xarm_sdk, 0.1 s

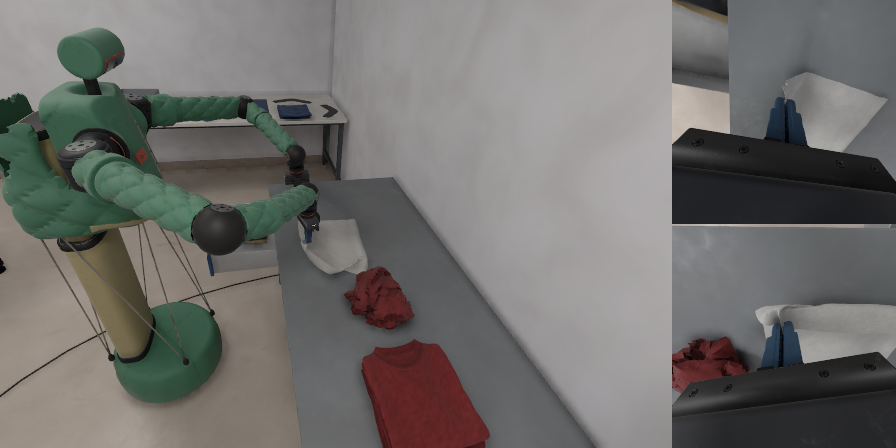R 734 -230 969, 2 0 -100, -24 97 0, 2. L 735 112 970, 3 0 -100, 100 0 3, 2. Base. Camera 569 -1282 1814, 21 79 -58, 98 -21 5
right.set_servo_cartesian([734.5, -229.5, 968.9, -179.7, 1.4, -166.0])
right.set_gripper_position(17)
left.set_servo_cartesian([734.8, 112.1, 969.6, 178.6, 0.0, 90.1])
left.set_gripper_position(14)
base.move(0.0, 0.0, 0.0)

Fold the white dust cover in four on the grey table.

right.set_servo_cartesian([710.4, -229.2, 945.7, -180.0, 0.5, -165.5])
right.set_gripper_position(26)
left.set_servo_cartesian([711.6, 112.1, 945.8, 179.7, 0.0, 90.1])
left.set_gripper_position(0)
